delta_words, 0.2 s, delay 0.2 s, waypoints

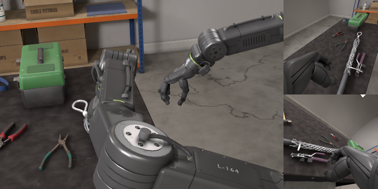R 73 604 1187, -4 100 -2, -96 -3 26, 24, tips 13 24 103, 18 59 104, 3 63 105, -10 64 102, -23 65 92. L -77 512 913, 39 85 35, 91 -30 -28, 28, tips 13 -20 104, 18 -59 105, 3 -62 105, -10 -60 102, -23 -62 92. Camera 802, -2 44 90, 100 4 0

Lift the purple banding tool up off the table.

R left 50 down 50 ccw 9 tipleft 2 open 10t499491501i500504500m500500501r500500500l500500500 L left 2 up 12 away 10 tipaway 9 ccw 11 tipright 14 open 1t499501500i500500500m500502500r500500500l500500500
